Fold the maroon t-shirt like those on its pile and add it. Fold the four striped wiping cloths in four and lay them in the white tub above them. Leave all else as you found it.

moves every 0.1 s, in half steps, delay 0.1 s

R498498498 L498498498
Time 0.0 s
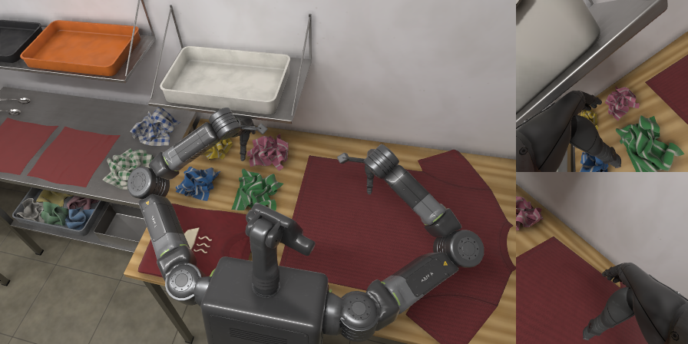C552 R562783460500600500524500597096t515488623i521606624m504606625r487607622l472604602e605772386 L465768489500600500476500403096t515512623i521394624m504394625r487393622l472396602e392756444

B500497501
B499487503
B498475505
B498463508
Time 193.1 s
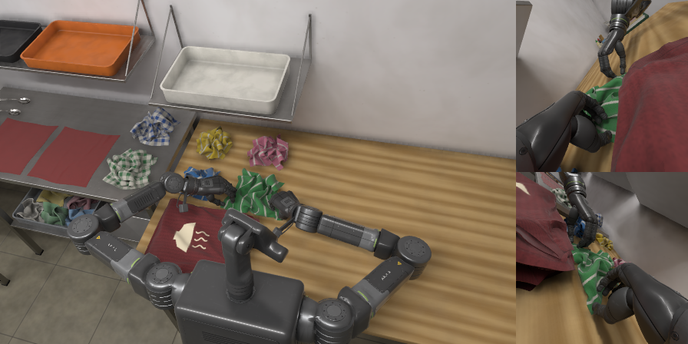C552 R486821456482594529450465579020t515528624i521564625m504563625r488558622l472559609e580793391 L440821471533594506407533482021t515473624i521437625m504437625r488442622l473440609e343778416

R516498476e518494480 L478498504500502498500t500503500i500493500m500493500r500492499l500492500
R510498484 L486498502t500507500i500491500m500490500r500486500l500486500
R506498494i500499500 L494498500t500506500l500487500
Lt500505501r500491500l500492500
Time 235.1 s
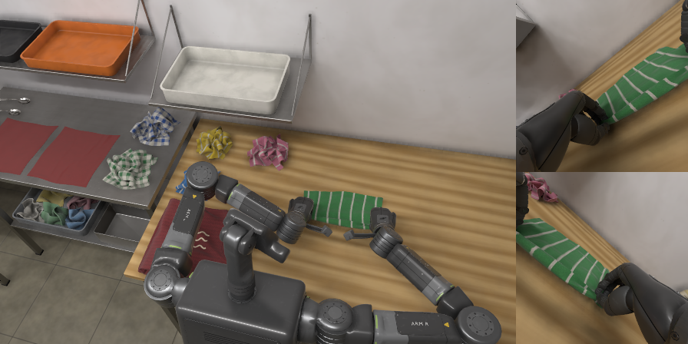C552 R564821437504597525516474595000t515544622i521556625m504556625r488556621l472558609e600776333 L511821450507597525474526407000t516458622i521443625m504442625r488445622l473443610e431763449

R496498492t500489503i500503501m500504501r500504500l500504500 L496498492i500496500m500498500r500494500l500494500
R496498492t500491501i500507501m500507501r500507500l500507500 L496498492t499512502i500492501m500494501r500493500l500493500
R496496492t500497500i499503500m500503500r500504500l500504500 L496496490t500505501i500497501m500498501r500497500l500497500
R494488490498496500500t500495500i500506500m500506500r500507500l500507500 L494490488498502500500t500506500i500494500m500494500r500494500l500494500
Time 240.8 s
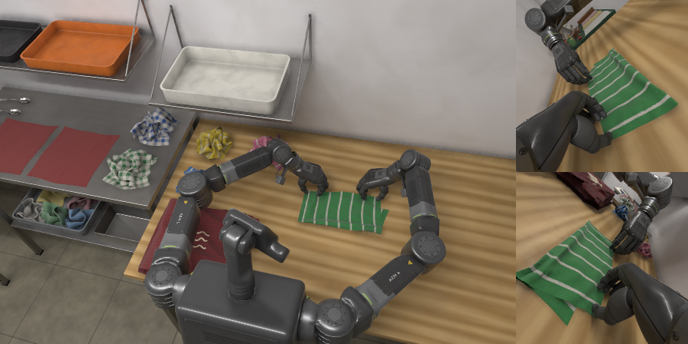C552 R567823468497600501403496523022t515531623i521566625m504569625r488566621l472568610e584780389 L517823477504600499402504520022t515470623i521434624m504432625r488434622l472432610e423778452

R494498500t501512496i500493498m500495499r500497500 L502500498t501487496i500507498m500504499r500502500
R492498498m500496500r500497500l500497500 L500500498t500493498i500506499m500503500r500503500l500502500
R492496498t500503500i500497500m500497500 L502500498t500496499i500505499m500503500l500503500
Rt500503500i499496500m500496500r500497500l500497500 Li500505500m500503500r500503500
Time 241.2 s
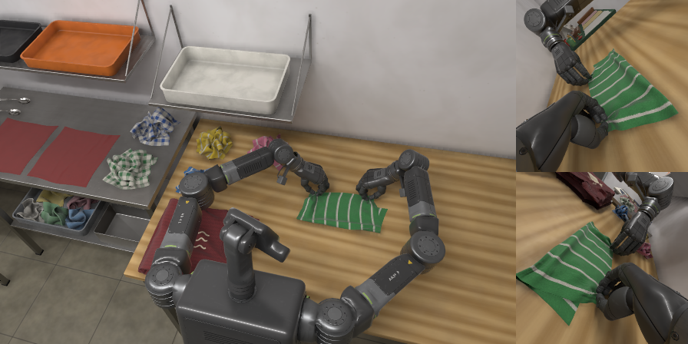C552 R566824468496600501403496523001t516545619i521558623m504563624r488562621l472565610e584780389 L519824477504600499402504520003t517456619i521441623m504437624r488437622l473435610e424779451

R494498500t500504499 L502500496t500495499i499505499m500503500r500503500l500503500
R492498500t501505499i500494499m500496500r500497500l500496500 L502500496i499506499m500503500r500503500l500503500
R492498500t501506498i500494498m500496499r500497500 L502500498t500493498m500503499r500503500l500503500
R494498500t501507498i500493498r500497500l500497500e498490506 L502500498i500507498m500503499l500503500
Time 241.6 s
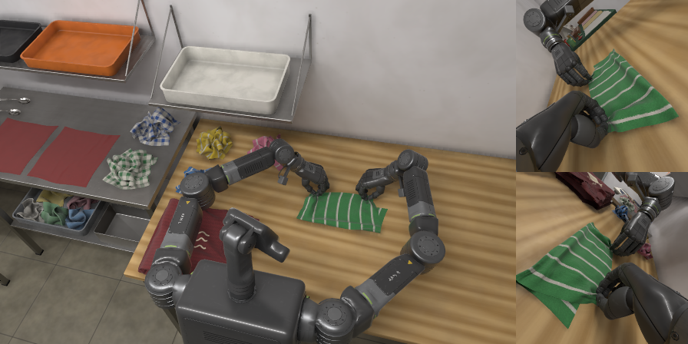C552 R565824468496600501403496523000t516545620i521557624m504560624r488559622l472561610e584780389 L519823477504600499402504520000t516456620i520442624m504440624r488441622l473439610e425779451

R494498500t501508497m500497499r500497500l500497500e498490506 L502502498t501492497i500507498m500503500r500502500
R494498500i500492498e496498506 L504502498i500508498r500502500l500502500
R492498500m500497500r500498500 Lt501491497m500502500
Rt501508497 L502502496t501490497i500508498m500502500r500502500l500502500
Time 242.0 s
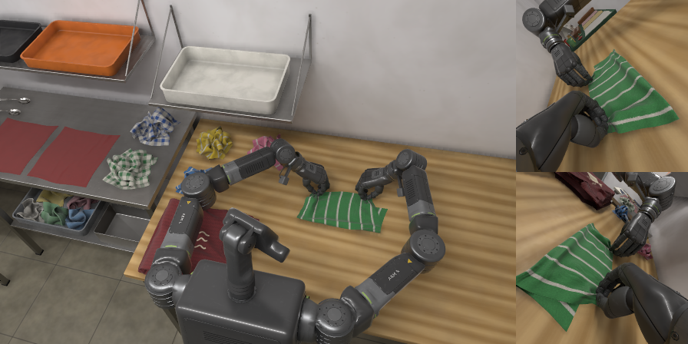C552 R564824468496600501403496523000t516546620i521557624m504557623r488556622l472558610e584779389 L520823477504600499402504520000t516457621i521443624m504443624r488443622l473441610e426778451

Ri499491497r500498500l500499500 Li500508497
Rt501509497m500498500l500498500 L500502496t501489496i499509497m500503500r500502500l500502500
Ri499491497m500497500r500498500 Lt501489496i499509497r500502500l500502500
Rm500497499 Li499508498r500502500
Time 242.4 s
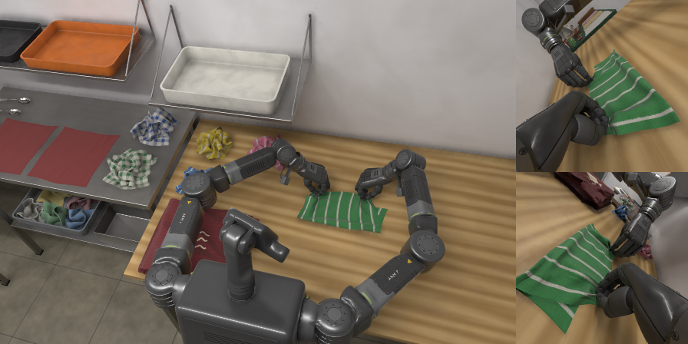C552 R564823468496600501403496523000t516547620i521556625m504556624r488554622l472556610e584779390 L521823476504600499402504520000t515453620i521446624m504445624r488445622l473443610e426778451

Rt501510496i499490496m500497499r500498500l500498500 Lm500502499r500502500l500502500
Ri499490496m500497499 L498500498t503491496i500509497m500503499
R496492494 L496494494t503490496r500502500l500502499
R496482488i500490496 L494484490
R496472484i500491497m500498499r500499500 L492476488
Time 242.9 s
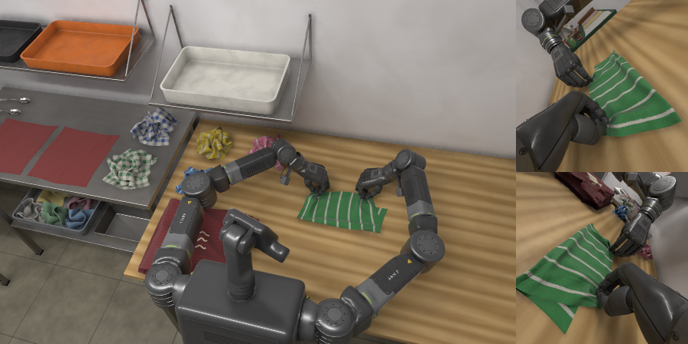C552 R564823468496600501403496523000t515549620i520554624m504554624r488552622l472554610e584779389 L521823476504600499402504520000t514452620i522446625m504446624r488448622l473446609e425778451

R494470482 L492470486i498510496m500503499e494482502
R494472482t502508497m500497499l501499500 L492472488e494482502
R496474484t500490505i499500501m500501502r500498500l501497500 L494476488t500508504i499500501m500499502r500503500l500501500e496486502
Rt500493505i499497501m500498502r500496500l500495500 L496484492t501505504i500503501m500502502r500504500l500504500e500494502
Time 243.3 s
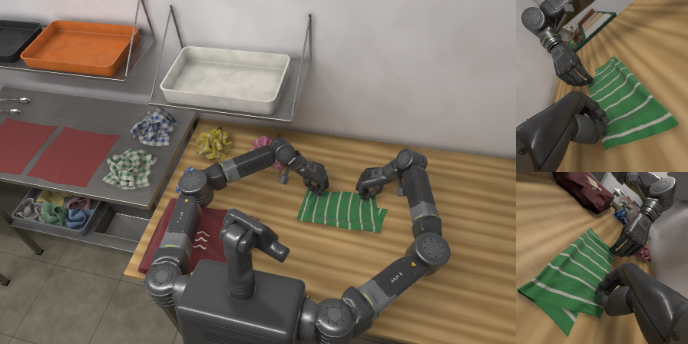C552 R563818465496600501403496523000t515549620i522555625m504553624r488551622l472553610e587777386 L520818474504600499402504520000t514453621i520446625m504447624r488449622l472447609e423775452

R498492496t501495503i500495500m500497501r499500500l500500499 Li501504500m500503501r500500499l500501501e502498500
Rt501503499i500495498m500498499r500501500 Lt501498500i500504499m500502500l500499500
Rt502515495i499491497m501495498l500503500 Lt502488496i499509497m501504498
Rt502517493i499490496 Lt502485494i499510496m501504498l500499500
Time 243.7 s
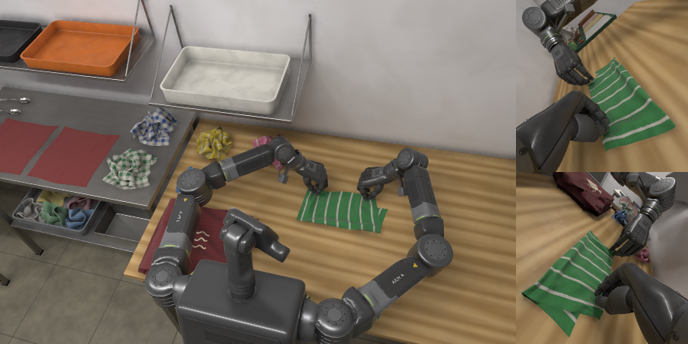C552 R563817464496600501403496523000t515543624i521552625m504552625r487550622l473552609e587777385 L519817473504600499402504520000t514457624i521447626m504448626r488450621l472448609e423774452

Rt501507498i500495498m500498499 Lt501495498i500505498m500502499
Rt501502500i500496499m500499500 Lt501498500i500503499m500501500
R496498500t501500500i499498499m500501500r500502500l500501500 L498498500t501500500i500501500m500499500r500498501l500499500
R496500504t500498500i500500499r500503500l500502500 L500500502t501502500i500499500l500498500
R496500506t500491500i500509501m500508500r500508500l500506500 L500500502t500509500i500493499m500492500r500491500l501494500
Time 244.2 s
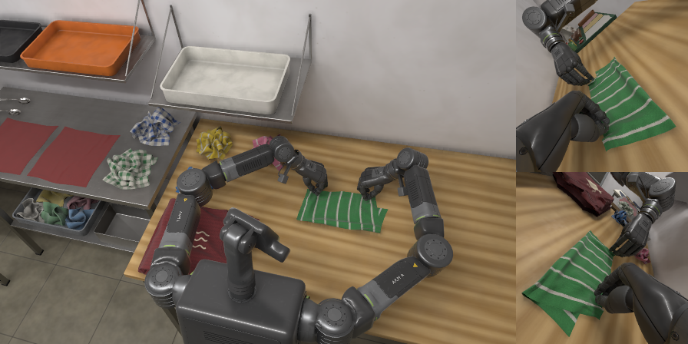C552 R563817464496600501403496523000t514543624i521553626m504552625r488551622l472554609e587777386 L519817473504600499402504520000t514457624i521447626m504448625r488448622l472447609e423774452

R496500506t500496500i500501500m500502500r500503500l500503500 L500502502t501503500i500499499m500498500r500498500l500497500
R496500504t501493500i500505500m500506500r500506500l500506500 L500502502t500507500i500495499m500494500r500494500l500494500
R496500504t501498500i500500499m500502500r500502500l500503500 L500502502t500503500i500498500m500498500r500498500
R496502506t501493500i500507499m500508500r500507500l500507500 L500500502500502500500t500508500i500492500m500492500r500492500l500493500
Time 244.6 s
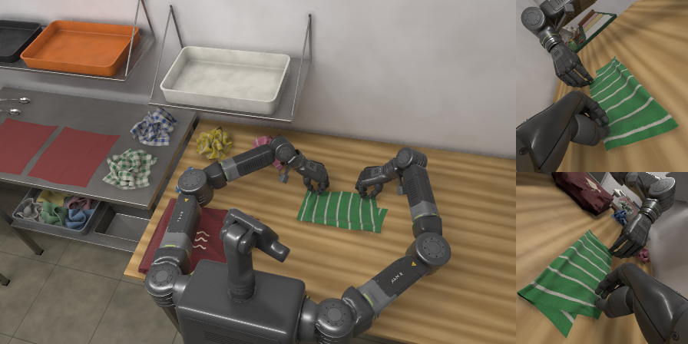C552 R563817466496600501403496523005t515537624i521557626m504557625r488558622l472559609e586777387 L520818474504600499402504520005t515463624i521443625m504443625r488443622l472441609e424775452

R494502506t500498500i500502500m500502500r500502500l500502500 L500500504t500502500i500497500m500497500r500497500l500497500
R494502506t500493500i500506500m500506500r500506500l500507500 L500500504t500506500i500493500m500493500r500493500l500493500
R496500504t500497500i500502500m500502500r500502500l500502500 L500502504t500502500i500498500m500498500r500498500l500497500
R496500504t500492500i500507500m500507500r500508500l501508500 Lt500508500i500493500m500493500r500493500l500492500
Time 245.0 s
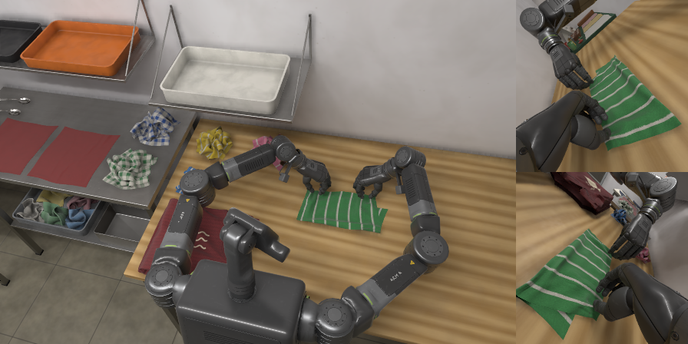C552 R562818467496600501403496523016t515531624i521562625m504563625r488563622l472565610e585778388 L520818475504600499402504521018t515469624i521437625m504437625r488436622l472434609e425775451

R496500504t500498500i500502500m500502500r500502500l501502500 L500502502t500503500i500498500m500498500r500498500l500498500
R496500506t500494500i500507500m500506500r500507500l500506500 L500500502t500507500i500493500m500493500r500493500l500493500
R496500506t500498500i500502500m500502500r500501500l500501500 L500502502t500502500i500498500m500498500r500498500l500498500
R496500506t500493500i500507500m500507500r500507500l500507500 L500500502500502498500t500507500i499493500m500493500r500493500l500493500
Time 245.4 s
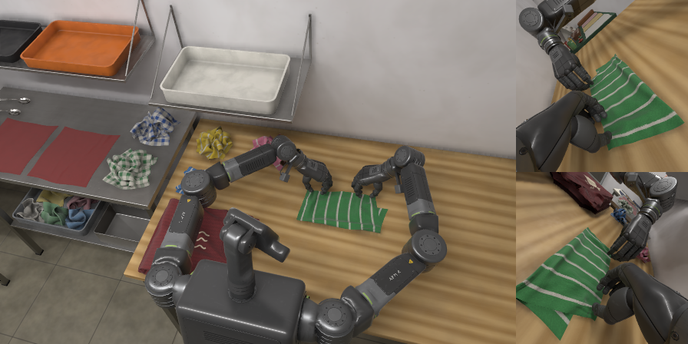C552 R562819468496600501403496523027t515526624i521568625m504568625r488569622l472571610e584778390 L521819476504600499402504521029t515475624i522431625m504431625r488431622l472428609e426776451

R496500504t500498500i500502500m500502500r500502500l500502500 L500502504t501502500i499498500m500498500r500498500l500498500
R494502504t500493500i500506500m500507500r500507500l500507500 L500500504t501507500i500493500m500493500r500493500l500493500
R494502504t500494500i500506500m500506500r500506500l500506500 L500502502t500506500r500495500
R496508504 L500508500
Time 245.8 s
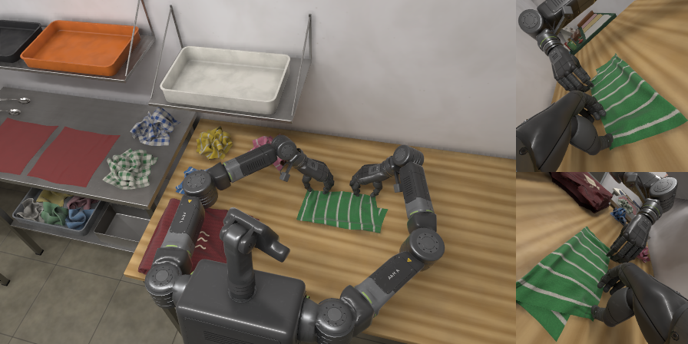C552 R562820470496600501403496523038t515520624i521573625m504574625r487574622l472576610e583778391 L521820477504600499403504522040t515480624i521425625m504425625r488425622l472422610e427776451

R498514500t500497500 L498516500
R498518498 L498518498
R498514498t500501500i500498500m500498500r500498500 L498514498t500498500i500502500m500502500r500502500l500501500
R496508498t500506500m500499500r500494500l500494499 L498508498t500495500m500501500r500506500l500506500
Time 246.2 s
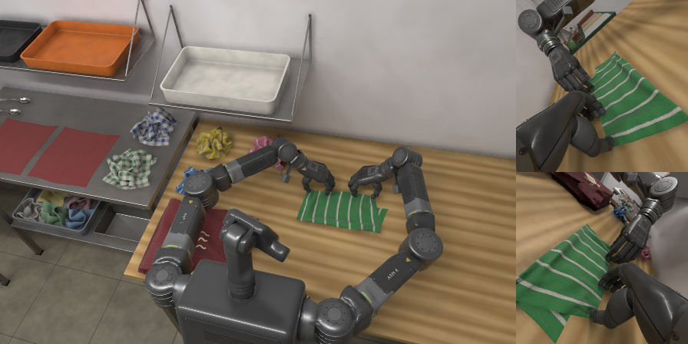C552 R561823470496600501403496523046t515516624i521578625m504578625r487578622l472580610e583780391 L522823477504600499402504522047t515484624i521423625m504423625r487422622l472420609e427778451

R494504500t500502500m500498500r500498500l500500499 L500506498t501489499i500504500m500502500
R494504500t501504500i500498500r500495500l500496500 L502506498t502482497i499507499m500504499
R494504500t501511498i499494499m500496499r500496500l500496500 L504506496t502478495i499510498m500506498r500502500l500502500
R494504500t502520496i499490498m500495499 L504504496t502482496i500510499m500507499r500503500l500503500
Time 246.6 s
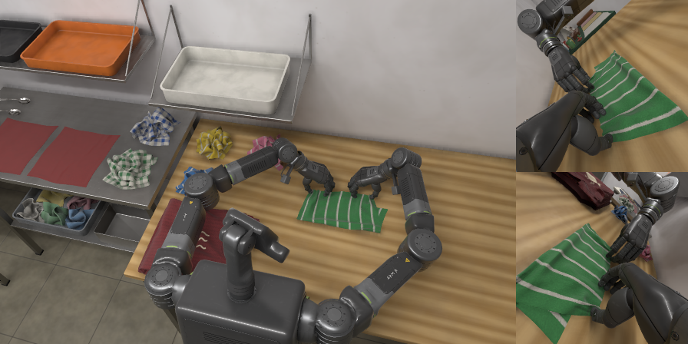C552 R561823470497600501403496524042t515519624i521575625m504575625r487573622l472577609e582780391 L522823477504600499402504522030t515472623i521429625m504426625r488428622l472426609e428779451

R492504500t502521496i499489498m500494499r500497500l500496500 L504502498i500508499m500506499r500504500l500504500
R492502500t501515496i500491498m500494499r500497500l500496500 L502500498t500494499i500506499m500505500r500505500l500505500
R492498500t500509498i500493499m500494499r500496500l500495500 Lt500497500i500505499m500504500r500505500l500505500
R494498498t500506499i500494500m500494500r500495500l500495500 L500500498t500499501r500505500l500505500
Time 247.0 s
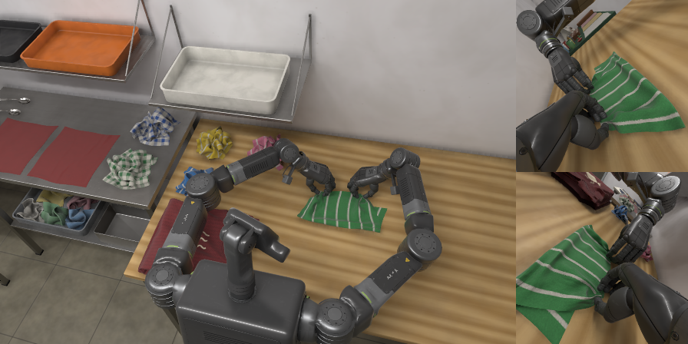C552 R560824471496600501403496523010t517540620i520563623m504568624r488569622l472570609e582780392 L523824477504600499403505522008t517458620i521436623m504434624r488433622l472431609e429779450

R494498498i500495500r500495500l500496500 L502500498t500499500i500504500m500503500r500504500l500504500
R494498500t500504499i500495499m500496500r500495500l500496500 L502500496t500498500i500504500m500503500r500503500l500504500
R494498500t500504499i500495499m500495500r500495500l500495500 L502500496t500496499i500504500m500503500r500503500
R492498500 L502502496t500494498i500505499m500503500l500502500
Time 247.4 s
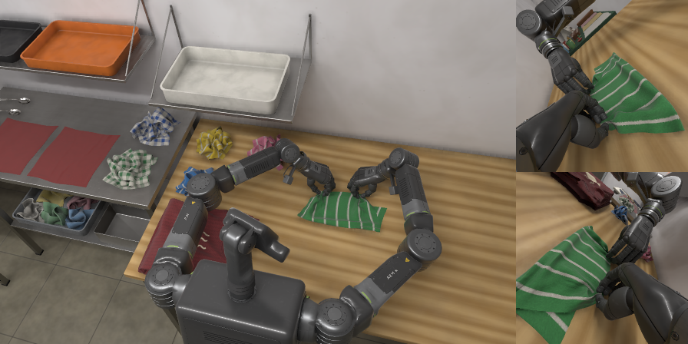C552 R559824471496600501403496523003t516543620i521559623m504563624r488563622l472565609e582780392 L524824476504600499402505522005t517458620i521439624m504437624r488438622l472436609e430779450

Rt501505499i500495499r500497500l500497500 L502502498t500492498i500506499m500503500r500503500l500502500
R494498500t501507498i500494498m500497499r500497500l500497500 L502502496t500491497i500506498m500503499l500502500
R494498500i500493498m500497499 L504502496i500506498m500503499r500502500l500502500
R492498500t501508498i500492498m500497500r500498500l500498500 L504502496t501490496i499507498m500504499r500502500l500503500
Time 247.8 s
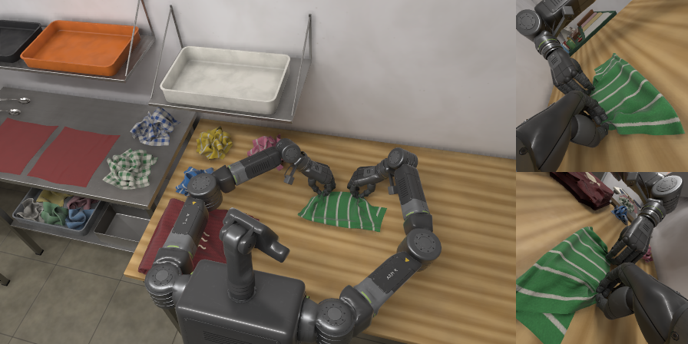C552 R558824471496600501403496523000t516544620i521559624m504559623r488558622l472560609e582780392 L525823476504600499402505522002t516457621i521441624m504440624r488441622l472438609e431779450

R492498500t501508497r500498500l500498500 L504502496
R492500500i499491497m500498500r500498500
R492500500t501509496i499490497m500497499r500498500l501498500 L502502498i500508498r500501500
R492500500r500498500 L502502498t501489496r500501500
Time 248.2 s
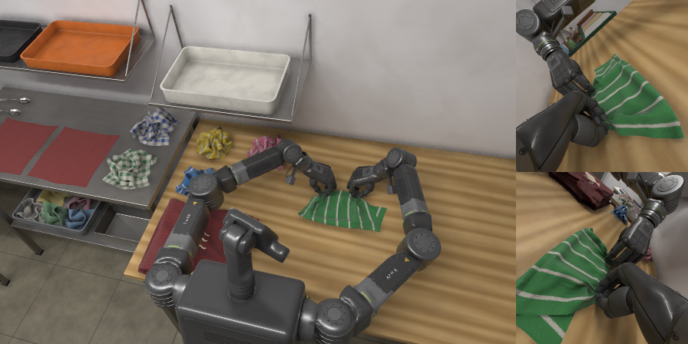C552 R557824471496600501403496524000t516545620i521559625m504556623r488556622l472558609e582781392 L526823476504600499402505522001t516457621i520441624m504441624r488442622l472441609e432779450

R492500500l500498500 L504502496m500503499
Rt501510496i500490496m500499500 Li500508497m500504499r500501500l500501500
Rr500499500 Lt501488495i500509497r500501500
Rm500499500l500499500
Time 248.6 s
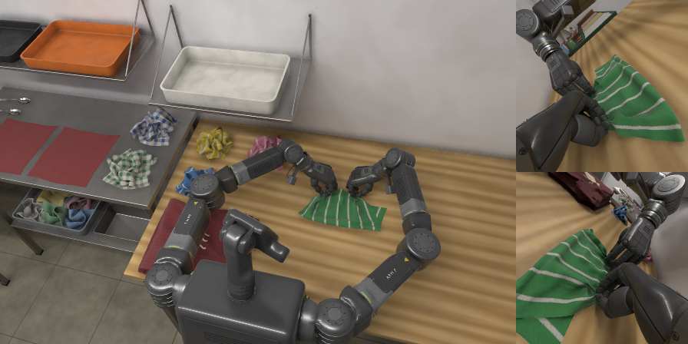C552 R556824471496600501403496524000t516545621i521558625m504554623r488554622l472556609e582781392 L527823476504600499402505522001t516457621i521441624m504441624r488444622l472442609e432779450

Rt501510496i499489497 Lr500501500l501501500
hold
Rr500499500
Rt502511496i499489496m500499500l500499500
hold
Rm500498500r500499500
Rt502511496i499488496l500499500
Rr500499500
Rt502512495r500499500
R498498498m500498500r500499500l501499500 L498500496
R498492496i499487495r500499500 L496492494
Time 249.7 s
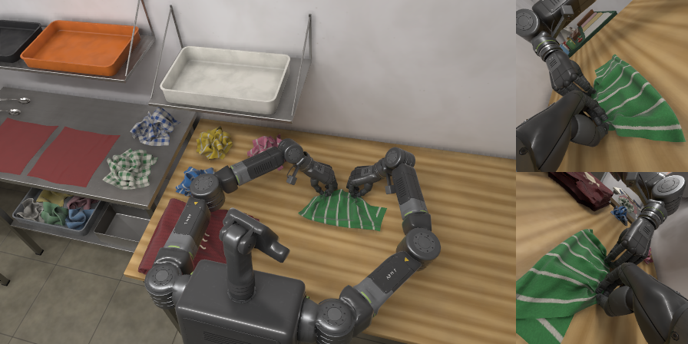C552 R556823471496600501403496523000t515546621i521558626m504552623r488552622l472554609e582781392 L527823476504600499402505522001t516457621i521441625m504441624r488445622l473443609e432779450

R498484492 L496484492
R496476490t503512495r500499500l500499500 L494478492m501504499
R496474488 L494476492i499510497r500501500
R496476488 L494476492t501488495e498482500
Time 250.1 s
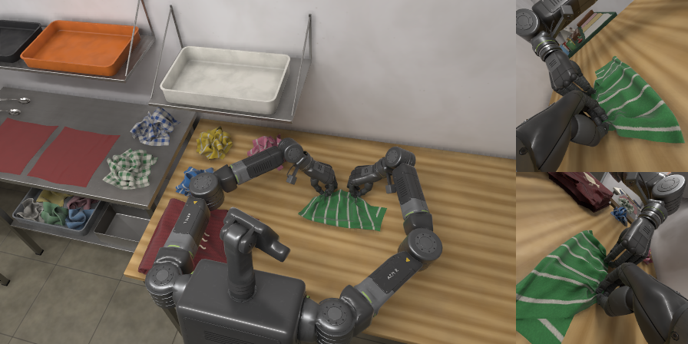C552 R556821470496600501403496523000t514546621i520558626m504552624r488551622l473553609e583779391 L526821475504600499402504522000t517457621i521441625m504442624r488445622l473443609e431777450

R496480492t503513495i500486495 L496482492m500504498l500501500e500484500
L498488494t501487495e502492500
Rm500498499e498494504 Li500510496
R498498498r500499500l500499500
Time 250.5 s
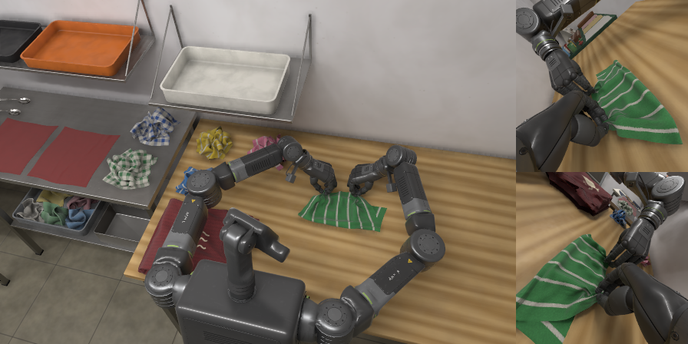C552 R556818469496600501403496523000t515547622i522558626m504552624r488550622l473552609e584778390 L526818474504600499402504522000t516457622i521441625m504442624r488445622l473443609e430775450

Rm501497499 Lm500504499r500501500
hold
Ri498485495
Rt502513494 Li499511496m500505498l500501500
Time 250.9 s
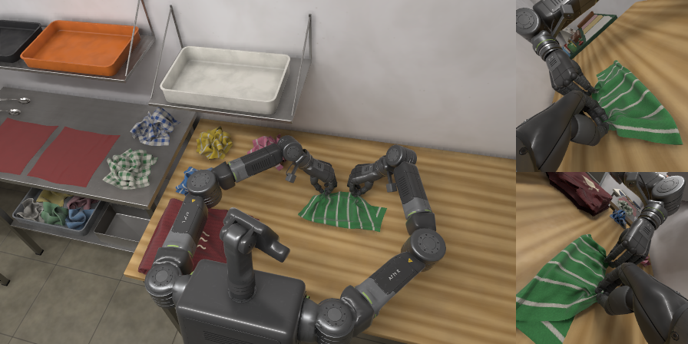C552 R556818469496600501403496523000t515547622i522558626m505552624r488549622l472551609e584778390 L526818474504600499402504522000t517457622i521441625m504442625r488446622l473444609e430775450

Rr500499500
R498500500m500497498l500499500
hold
hold
